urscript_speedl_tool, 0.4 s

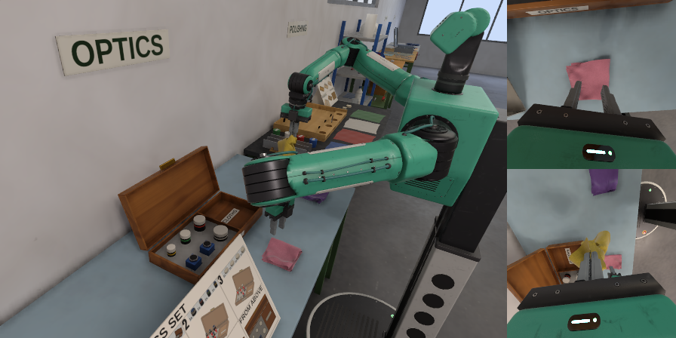R 185 462 1129, -1 100 0, 90 1 -43, 2. L 131 720 871, 0 100 0, 67 -1 74, 39. Base. Camera 829, 3 48 88, 100 -6 0

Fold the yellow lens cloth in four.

speedl(in_tool([0.005, 0.002, -0.006, -0.01, 0.41, 0.00]), a=5) # right
rq_move(253) # right
speedl(in_tool([0.000, 0.001, 0.000, 0.00, 0.00, 0.00]), a=5) # left
rq_move(165) # left
set_base([0.000, 0.000, 0.000])
